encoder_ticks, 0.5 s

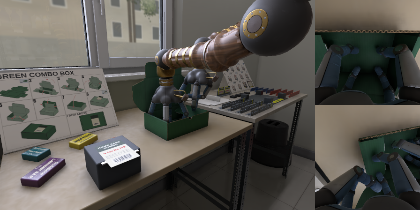R joints 35 57 -114 87 59 -61 31, 585 -56 841, 0 14 -99, 84 54 8, 2, tips 0 34 122, 34 -1 178, 0 55 180, -30 0 179. L joints -19 10 8 77 2 -87 -35, 598 102 783, 0 -7 -100, -69 72 -5, 78, tips 0 49 179, 48 0 179, 0 -49 179, -48 0 179. Torso joints 579. Base. Camera 57 583 1067, 76 -59 -26, -62 -79 -1
2449,2693,749,3035,2717,1354,2401,2,0,34,122,34,-1,178,0,55,180,-30,0,179,1827,2165,2138,2929,2075,1061,1650,78,0,49,179,48,0,179,0,-49,179,-48,0,179,579,0,0,2048

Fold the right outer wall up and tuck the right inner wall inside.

2311,2696,747,2938,2696,1266,2406,0,0,35,122,42,0,181,-1,53,179,-30,0,180,1836,2161,2147,2906,2113,1091,1624,77,0,48,180,48,0,179,0,-49,179,-63,-3,183,577,0,0,2048
